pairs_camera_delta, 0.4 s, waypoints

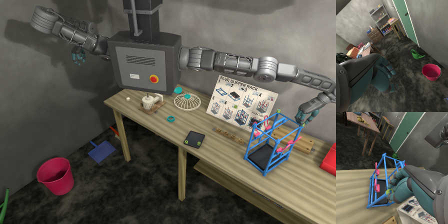R 705 54 1136, 3 78 62, -100 7 -4, 11, tips 15 34 124, 24 59 125, 6 60 125, -10 43 56. L -566 -326 1421, 2 78 63, 56 -53 63, 26, tips 15 -26 124, 24 -68 126, 6 -67 125, -10 -40 66. Base. Camera 1078, -3 -78 -63

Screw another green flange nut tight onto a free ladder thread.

R: position x=+0 y=+0 z=+0 rotation rx=-0.1 ry=-1.3 rz=-1.0 grip=-11 thumb thumb_x=+1 thumb_y=+4 thumb_z=-1 index index_x=-1 index_y=-2 index_z=-1 middle middle_x=+0 middle_y=-2 middle_z=-1 ring ring_x=+0 ring_y=+1 ring_z=+0 | L: position x=+0 y=+0 z=+0 grip=+1 thumb thumb_x=+0 thumb_y=+1 thumb_z=+0 index index_x=+0 index_y=-1 index_z=+0 middle middle_x=+0 middle_y=-1 middle_z=+0 ring ring_x=+0 ring_y=+0 ring_z=+0 | base forward=+0 left=+0 turn_left=+0.0
